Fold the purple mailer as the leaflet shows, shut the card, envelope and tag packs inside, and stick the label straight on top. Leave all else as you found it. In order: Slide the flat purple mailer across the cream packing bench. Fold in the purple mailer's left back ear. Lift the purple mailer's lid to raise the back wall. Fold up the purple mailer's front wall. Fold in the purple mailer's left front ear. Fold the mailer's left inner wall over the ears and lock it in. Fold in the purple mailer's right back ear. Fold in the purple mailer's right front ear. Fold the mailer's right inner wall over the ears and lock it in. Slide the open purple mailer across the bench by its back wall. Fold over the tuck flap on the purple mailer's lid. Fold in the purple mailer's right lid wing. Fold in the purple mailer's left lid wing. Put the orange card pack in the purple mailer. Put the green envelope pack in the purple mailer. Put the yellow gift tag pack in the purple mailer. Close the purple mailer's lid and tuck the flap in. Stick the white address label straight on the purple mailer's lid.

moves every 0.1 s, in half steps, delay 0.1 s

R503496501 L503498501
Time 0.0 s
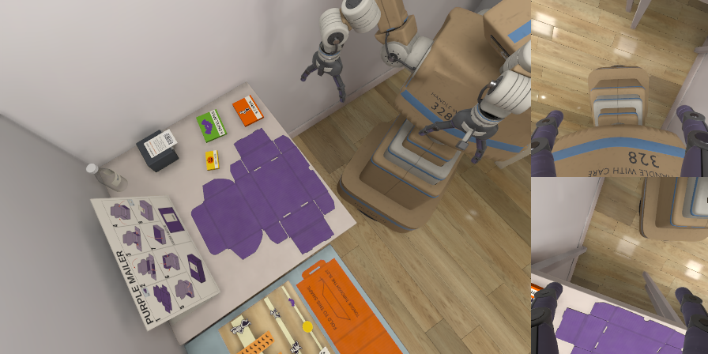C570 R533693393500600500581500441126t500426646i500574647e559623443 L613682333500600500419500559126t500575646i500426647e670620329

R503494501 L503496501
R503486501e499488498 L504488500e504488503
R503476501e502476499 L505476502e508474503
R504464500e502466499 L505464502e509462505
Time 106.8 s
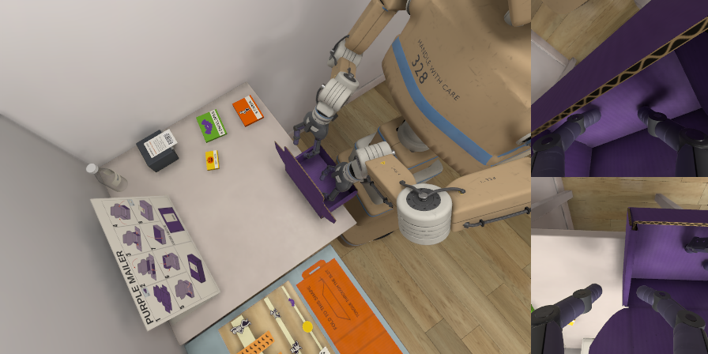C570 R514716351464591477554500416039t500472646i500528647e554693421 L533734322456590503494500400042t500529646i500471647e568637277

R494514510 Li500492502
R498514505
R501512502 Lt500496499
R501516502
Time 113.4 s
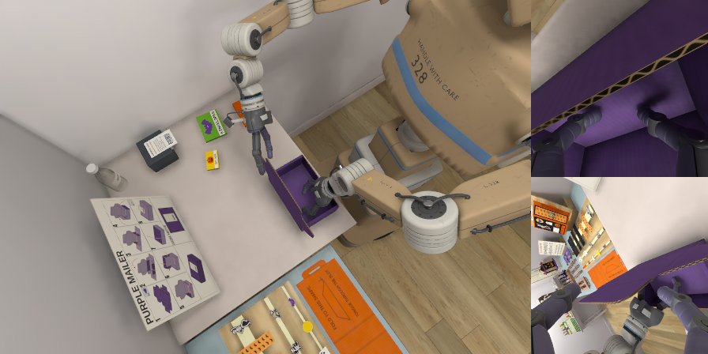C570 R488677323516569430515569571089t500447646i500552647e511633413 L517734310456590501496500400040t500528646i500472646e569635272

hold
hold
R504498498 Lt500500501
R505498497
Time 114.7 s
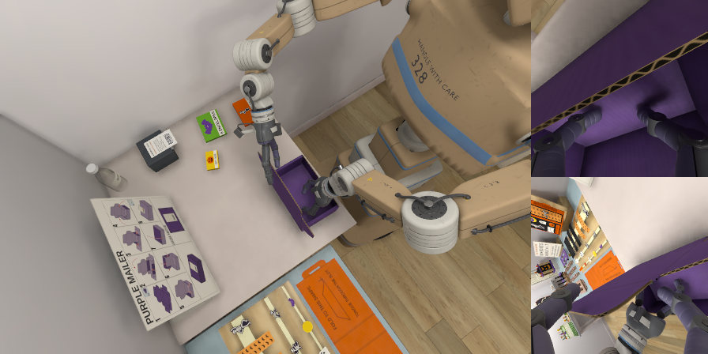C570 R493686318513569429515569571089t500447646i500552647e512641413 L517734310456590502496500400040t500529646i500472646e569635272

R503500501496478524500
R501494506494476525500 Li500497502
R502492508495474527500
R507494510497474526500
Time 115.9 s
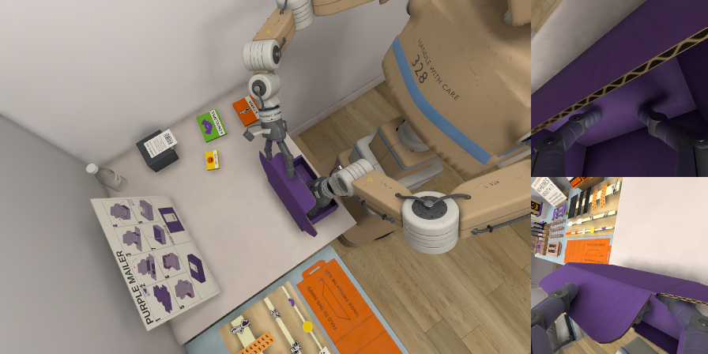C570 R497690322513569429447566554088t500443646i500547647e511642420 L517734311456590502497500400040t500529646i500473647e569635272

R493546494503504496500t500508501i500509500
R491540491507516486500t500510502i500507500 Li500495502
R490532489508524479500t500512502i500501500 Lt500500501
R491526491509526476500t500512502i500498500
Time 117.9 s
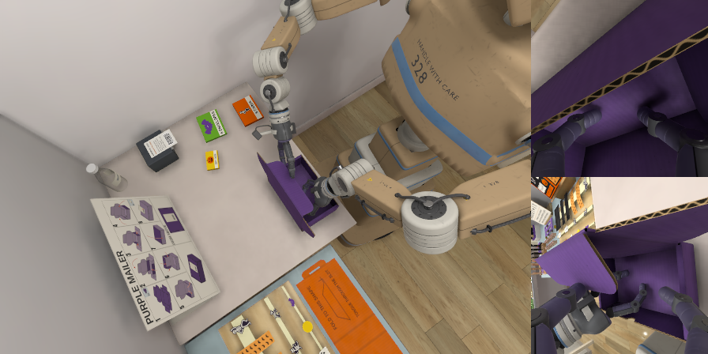C570 R504702329512569429476572565084t500453647i500554647e514653430 L517734310456590502497500400041t500529646i500472646e569635272

R536494554500510491500t500495499i500498500
R528500536499516485500t500496499i500499500
R520506515498522481500t500501500i500494501
R516510501496528478500t500501500i500496500
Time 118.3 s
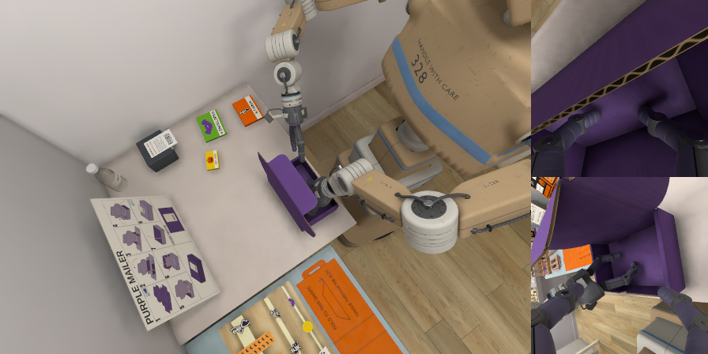C570 R512701341511568428484573567086t500450646i500553647e518655443 L517734310456590501497500400040t500529646i500472646e569635272

R515510495497530475500t500505500i500491500 Li500495502
R515508495497530475500t500501500i500498500 Li500495503
R517506494498528477500t500505500i500492500
R517504494498528477500t500501500i500499500
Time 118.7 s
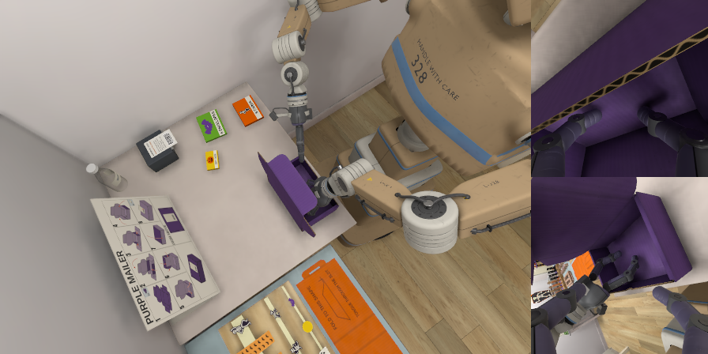C570 R515704340507565424511575565076t500454646i500546647e521660446 L517734310456590502497500400040t500529646i500472646e569635272

R519504493497528475500t500502500i500492500 Lt500502501i500494502
R519502493495528476500i500501500 L508516498
R520502495495530476500i500501500
R517500494495528476500i500501500 Li500493502
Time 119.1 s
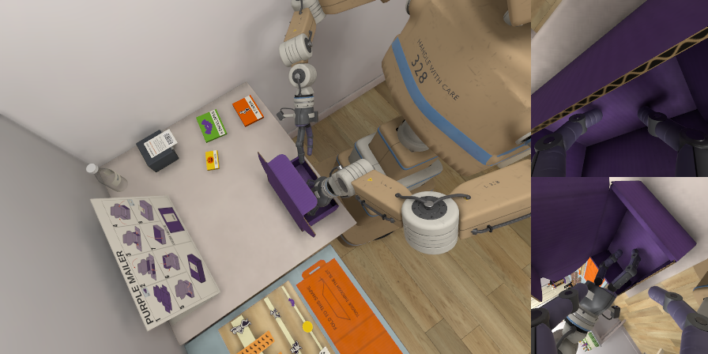C570 R518705339503562422537572559069t500455646i500541647e524665448 L517734310456590502496500400040t500529646i500472647e569635272

R515500495497528475500t500502500
R513498494497528475500t500503500i500497500
R513498494495526476500t500506499i500491499 Lt500501501
R509496496495528476500t500504500i500496500
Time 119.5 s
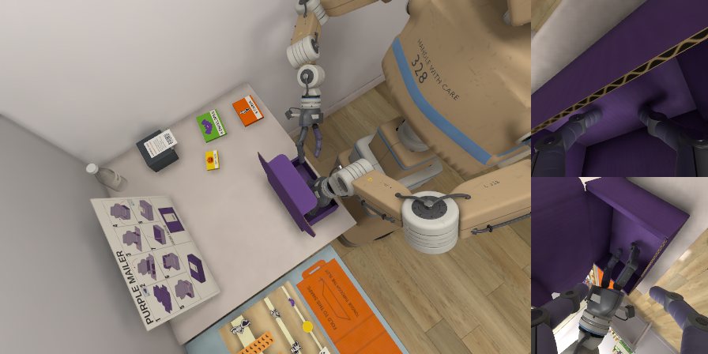C570 R521705338498560420561564547069t500457646i500542647e527668449 L517734311456590502497500400040t500529646i500472647e569635272

R505496497495528476500t500508499i500489499
R501496497494528474500t500500501i500499500 Li500493502
R495496498494526474500t500501500i500501500
R489496501495526476500t500501500i500502500
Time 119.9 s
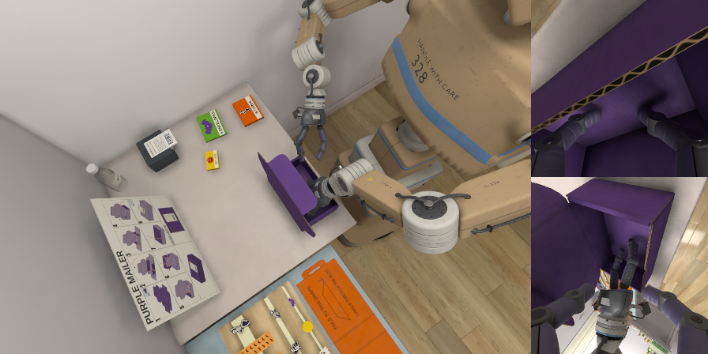C570 R521705338492558419580552530053t500464646i500533646e530671449 L517734310456590502497500400040t500529646i500472647e569635272

R481496502495528476500t500502500
R477496502493528477500t500501500 Lt500502500
R468496502493528477500t500505499i500492499
R459496506493528477500t500504500i500496500
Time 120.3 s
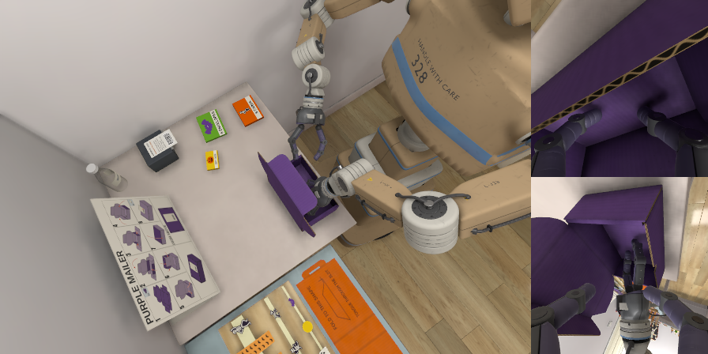C570 R517704338487557419592537511055t500464646i500536646e532673450 L517734310456590502497500400040t500529646i500472647e569635272

R446496508493528477500t500508499i500489499 Li500492502
R436498510491528476500t500502501i500498501
R426500513492528477500t500505499i500492499
R418502514492528477500t500499501i500501501
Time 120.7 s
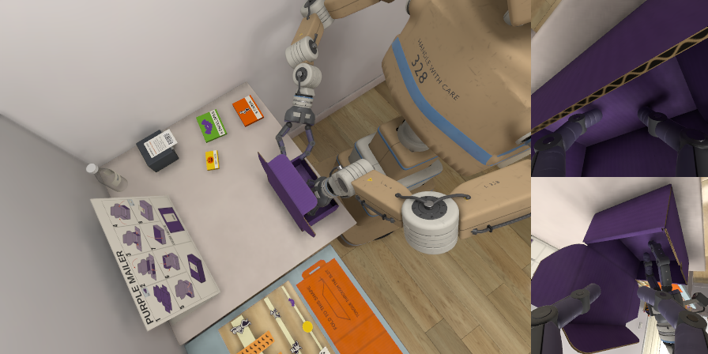C570 R506704340480555419597520490040t500471645i500527646e532673450 L517734310456590502496500400040t500529646i500472647e569635272

R407500515492528479500t500501500
R410500516493526481500 Li500491502
R443500511497516488500i500501500
R479498503
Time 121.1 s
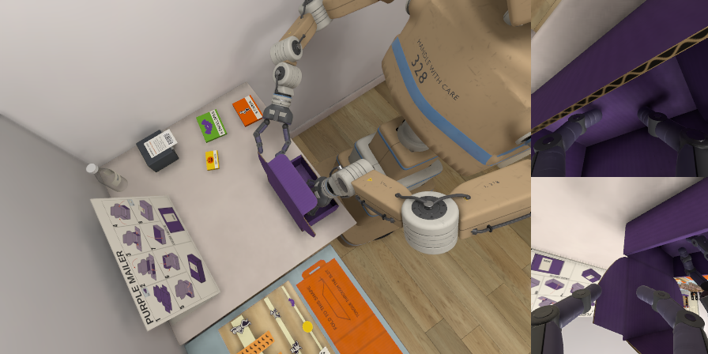C570 R487705343473554421595503470040t500471646i500528647e529671449 L517734310456590502496500400041t500529646i500472646e569635272

Lt500502501
hold
R504500494
R501506469500498500500
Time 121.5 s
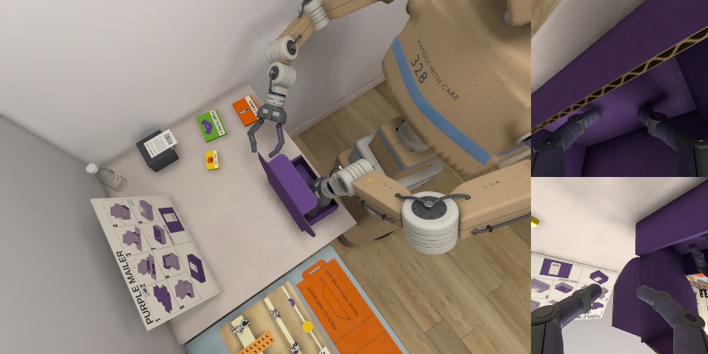C570 R484705344472555421595501468040t500472646i500528647e529671448 L517734310456590502497500400041t500529646i500472646e569635272

R501512440
R503512437
R509510449501506502500
R510504469501518502500
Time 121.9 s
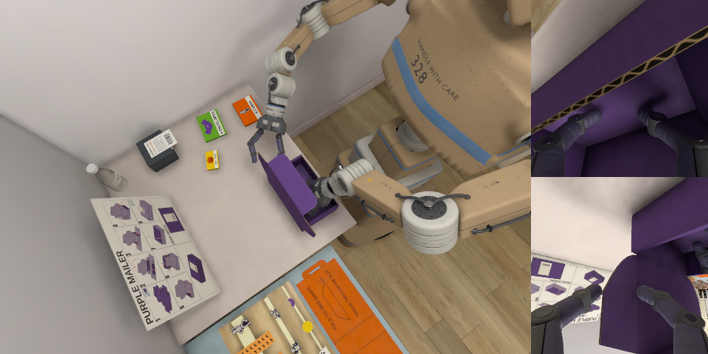C570 R484707334473555421595501469040t500472646i500528647e528672440 L517734310456590502497500400041t500528646i500472646e569635272

R511502486500528500500
R512498497496534497500
R512496503495538494500e535534490
R511496504492538488500
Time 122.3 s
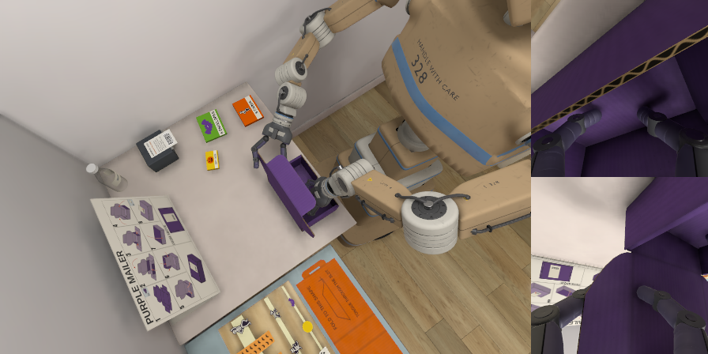C570 R485708331460555426588500453040t500471646i500528646e531677436 L517734310456590502497500400041t500528646i500472646e569635272

R511494504489536485500
R512494503487534486500
R512492501486534484500i500498500
R512492501485534483500 Lt500503501
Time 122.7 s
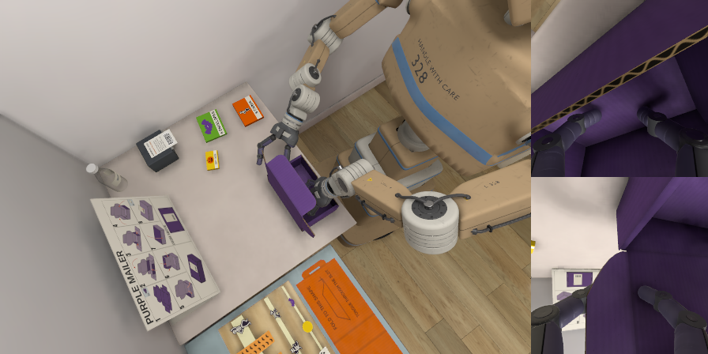C570 R487708332447554434573489432042t500471646i500529647e538683434 L517734310456590502497500400041t500528646i500472646e569635272

R510490502482532480500
R510492502479528479500t500504499i500494499 Lt500503502
R509490500478524477500t500507499i500491498
R513490499478522477500t500505499i500493498
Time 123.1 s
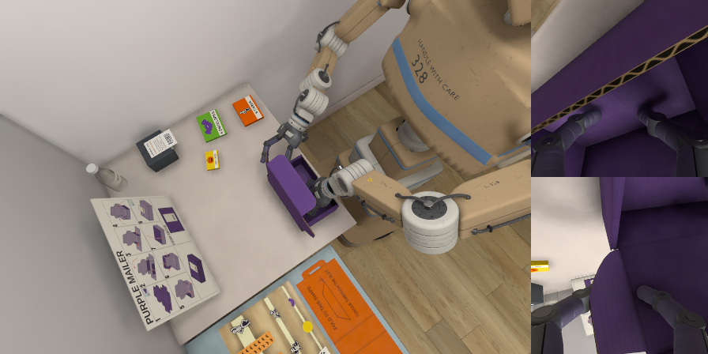C570 R488707332442554440553470421040t500471646i500527646e543687431 L517734310456590502497500400041t500528646i500472646e569635272

R517490499478522477500i500497499 Lt500504501
R526490494481518483500t500497501i500506502
R534492488489510490500i500507502
R537496480498498501500t500497501
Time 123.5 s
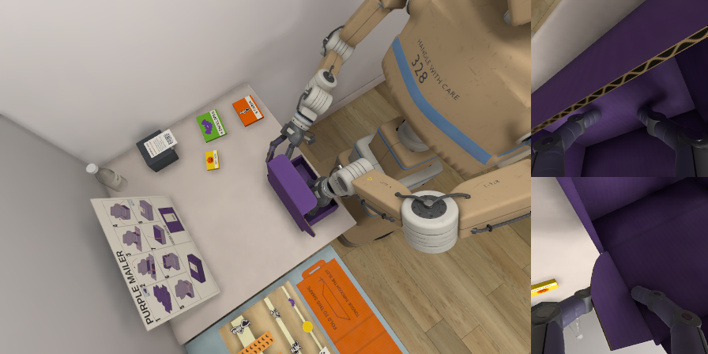C570 R491705332441555440535451420032t500473646i500522645e548690429 L517734310456590501497500400041t500528646i500471646e569635272

R533498476509488509500 Lt500504501
R525498473514480516500t500502499
R517498470516474519500
R511500473516470521500t500504499
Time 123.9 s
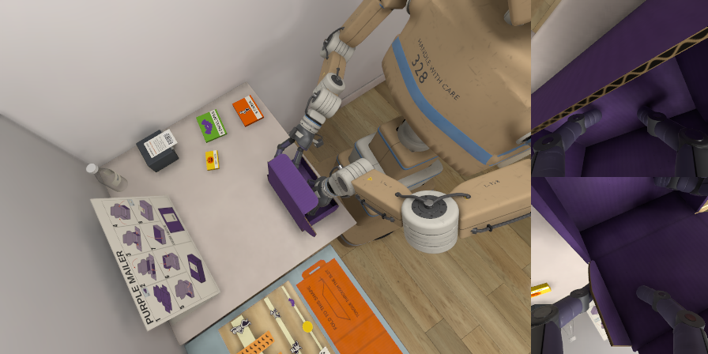C570 R497705328443554439541455421043t500467647i500528647e547690428 L517734310456590501497500400041t500529646i500472646e569635272

R507500477516468521500t500505499
R507502481516468521500t500506499
R506502484516468519500t500506499 Li500492503
R507504486516468519500t500507499
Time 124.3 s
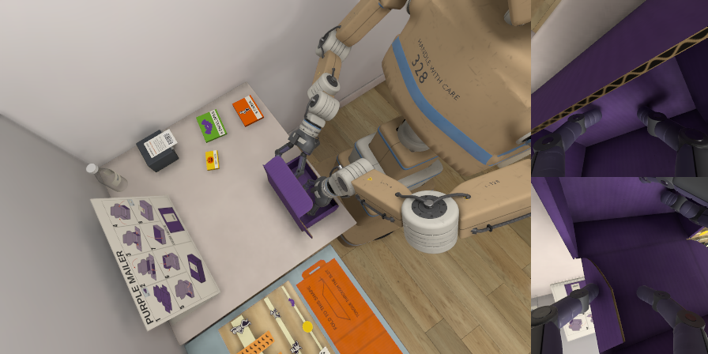C570 R499706324448554433564472428043t500468646i500528647e543687427 L517734310456590501497500400041t500529646i500472646e569635272

R505504487515468522500t500507499
R506506484513466523500 Lt500504500
R501506484512468521500t500506499 Li500491502
R495506480510468517500 Li500490502
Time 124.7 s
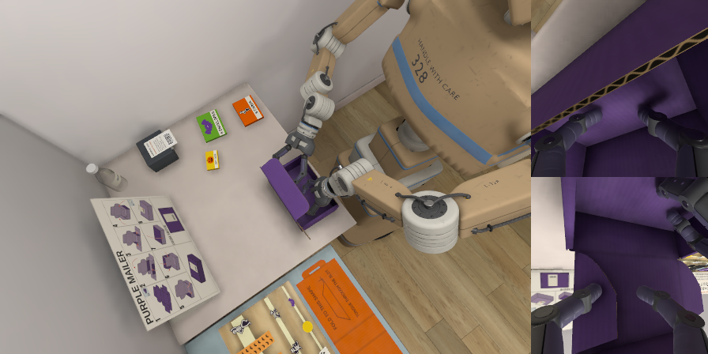C570 R500707321456554428581490443039t500472646i500528647e539684428 L517734311456590502496500400040t500529646i500473647e569635272

R491506480508470512500
R493502486505480506500t500500501 Lt500503501
Rt500498501
Rt500497501 Lt500503501i500489502
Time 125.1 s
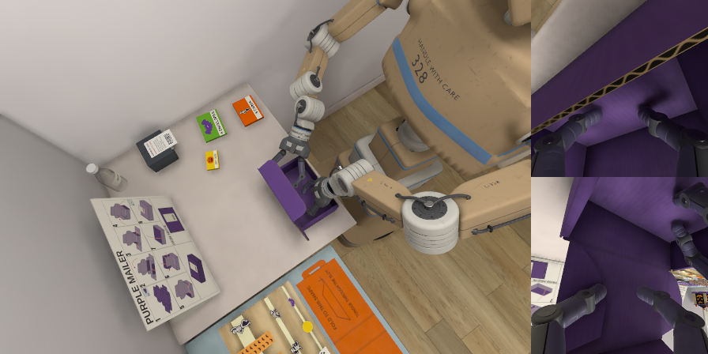C570 R498708318465554424591501459034t500477645i500528647e534680427 L517734311456590502496501400041t500530646i500473646e569635272

Rt500496501
R503498501t500495501 Lt500505501i500487502
R517498523t500495501 L509514500t500506501i500486502
R531498547t500494501 L512514501
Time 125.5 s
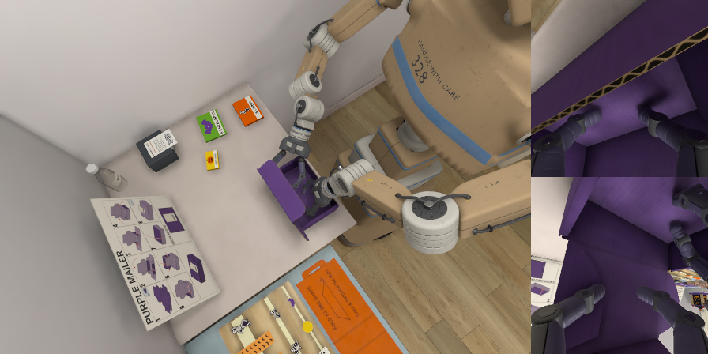C570 R499708318466555424592502460036t500475646i500528647e534680427 L517734310456590502496500400041t500529646i500472646e569635272

R531498565 Lt500507501i500486502
R521498568 L512514503i500486502
R510500559 L510510502t500505501i500486502
R505500544502500499500t500501500 L509504500
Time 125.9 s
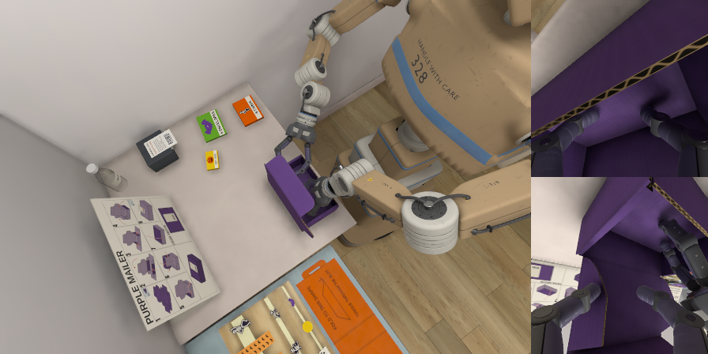C570 R504708331465555424591502459041t500470647i500528647e537681439 L517734311456590502496500400048t500532646i500469646e569635272

R510504526509500496500 L509484496500500500500t500498500i500501501
R523510511516500492500t500502500 L511462490500502504500t500491498i500512498e503468483
R532520494525500488500 L514436474499504516500t500482495i500529492e513450456
R535530479533500485500 L523422456501506526500t500482495i500529491
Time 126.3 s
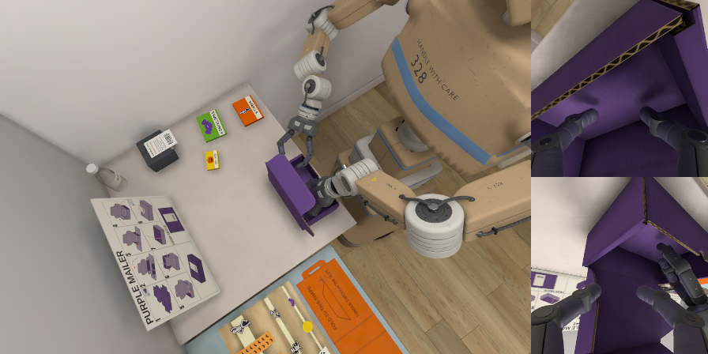C570 R507711336468562428591501460040t500471647i500528647e536679443 L518729309454589502495500400040t500528645i500472646e569632270

R526542461536500483500 L533426438502508532500t500505502i500494502e559472399
R519550447536500483500 L539434424504508536500t500511504i500484505e595506369
R514558440536500483500 L543444413504508538500e640546355
R509562445533498487500 L540452406505508539500t500503501i500493501e671566366
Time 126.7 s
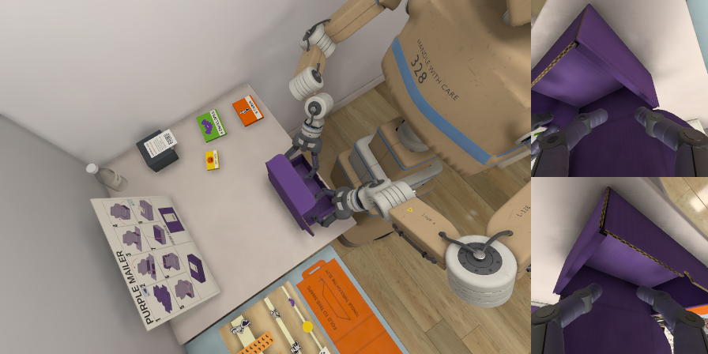C570 R512721328476581446591500459040t500472646i500528647e531677423 L525714296435576507490500401036t500528646i500476646e581626250

R504554463524498491500 L525456407503508539500e667556404
R501546479516500492500 L510454409502506537500e649544437
R499538494 L501466442501504526500
R498532501502500499500
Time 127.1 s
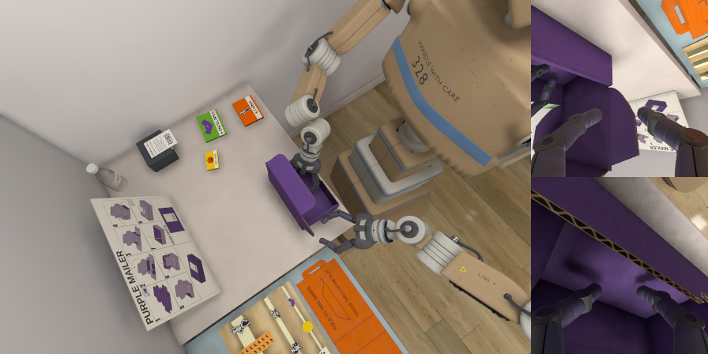C570 R513733320483590460592500460040t500472646i500528647e531673405 L529706278419558512485499401040t500529646i500472647e613637229

R498518505 L499496498
R501514506t500499500
hold
L500498500
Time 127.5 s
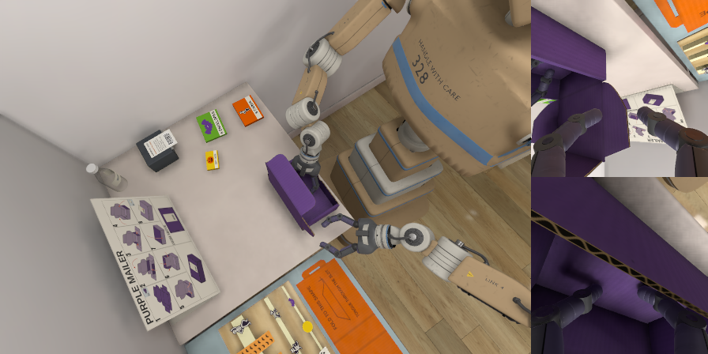C570 R512734320482590459592500460040t500472646i500528646e531673404 L529705277418556512484499401040t500529646i500472646e618638228

L495498503
L469504506499502503500
L443510511
Rt500499501 L437514521
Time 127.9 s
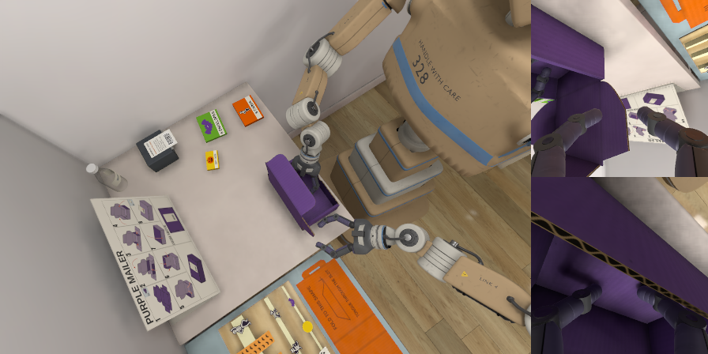C570 R512734320482590459592500460040t500472645i500528646e531673404 L524706277417555513484498401040t500529646i500472646e616639228

L444512531501498502500
L463508529500492500500
L478502524500484500500
Ri500499502 L494500516500474500500
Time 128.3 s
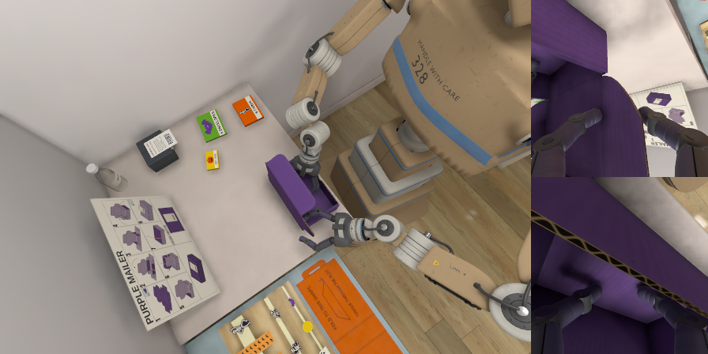C570 R512734320482590459592500460040t500472646i500528646e531673404 L514708282417555510487499401041t500529646i500472646e604642234

L501498513503466501500
L509496509507464501500
L513494509510462502500e479522521
Rt500499501 L513494509514464502500
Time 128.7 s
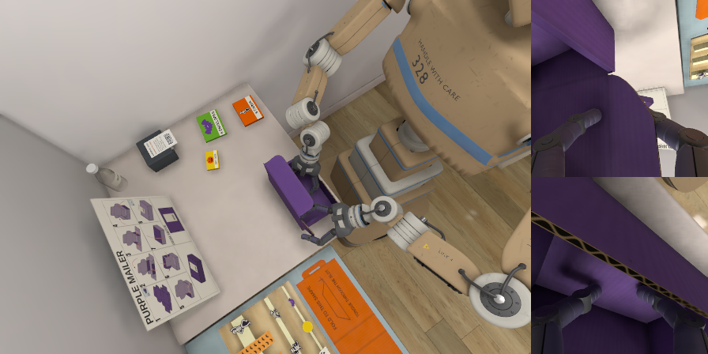C570 R512734320482590459592500460039t500471646i500528646e531673404 L515709284416554492511502401042t500529646i500471647e599647238

L511494510517466503500
L509494509520468506500t500499499i500502500
Ri500500501 L506492508523468507500
Rt500498501 L506490508525472506500
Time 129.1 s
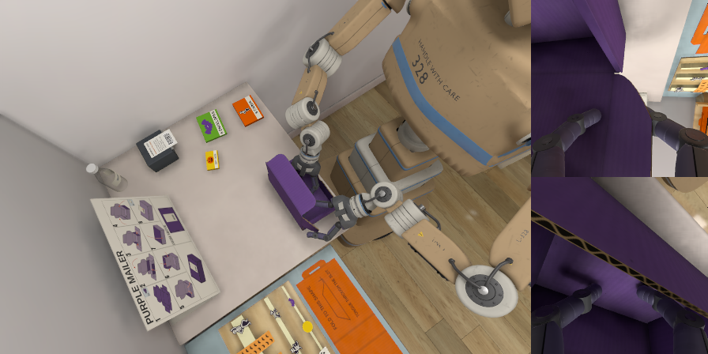C570 R512734320482590459592500460039t500472646i500528647e531673404 L517708285418554480534516407042t500529646i500471646e597652242

L505490506528474507500i500502500
Ri500501501 L505490506528474509500
L504490509529476511500
L507492514529480511500
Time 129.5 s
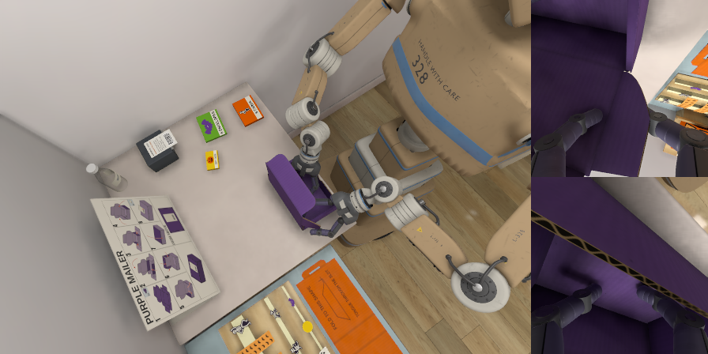C570 R512734320482590459592500460039t500472646i500528647e531673404 L518706286420555475549535420040t500529646i500473646e598657244

L509492518528482509500
L506492528520486506500i500499501
L504494538t500498500i500499500
L497496541496504500500i500499500
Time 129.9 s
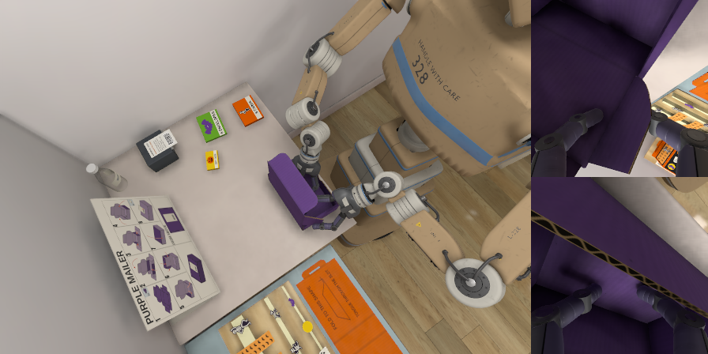C570 R512734320482590459592500460039t500472646i500528647e531673404 L519705290420555476555551434041t500530646i500473647e595657246

L492498539485516496500t500497500
L487498533478524495500
L483498526475528494500t500495500
L483498519475530494500t500495499
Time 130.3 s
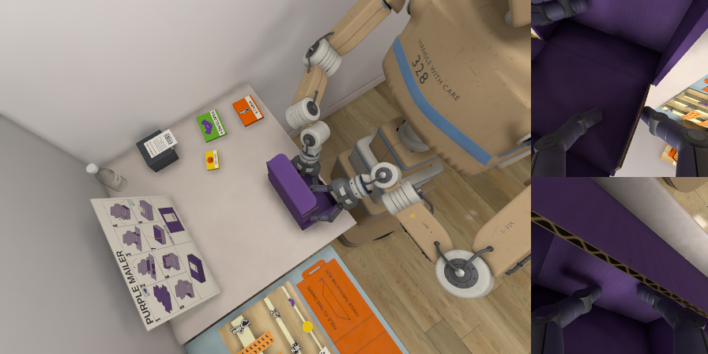C570 R512734320482590459592500460039t500472646i500528647e531673404 L517705297419554479548542423042t500531646i500472647e591657249

L485500516476530496500t500494499
Rt500497501 L488502512476530496500
L490502511474532497500t500494499
L492504511474532497500
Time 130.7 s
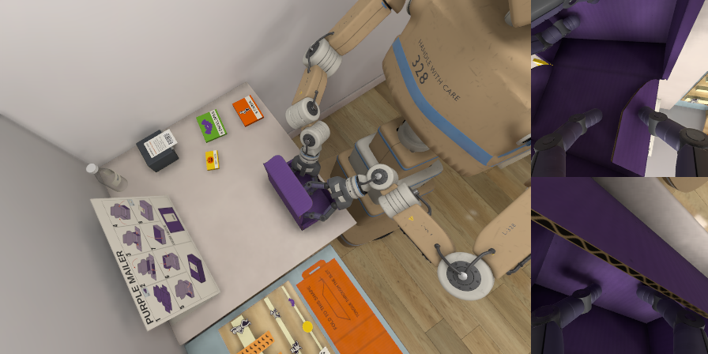C570 R512734320482590459592500460040t500471646i500527646e531673404 L514706299417554486531525408041t500530646i500472647e593659249

L492504511475532498500t500494499
Ri500504502 L492506511477532498500
Rt500501501 L488506508477532498500
Ri500505502 L482506504479532499500t500495499
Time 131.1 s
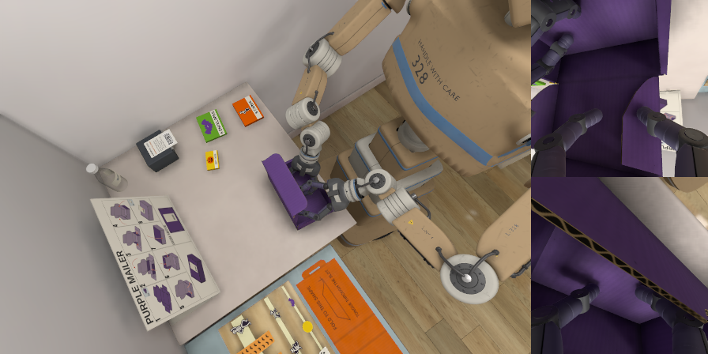C570 R512734320482590459592501460041t500468647i500526646e531673404 L512707301416554495511508401039t500528646i500472647e592655247

Rt500503500 L478506501484530499500
Ri500505501 L487504500491518500500t500497499
Ri500505501 Lt500499499
Rt500503499i500505501 L498498501500502500500
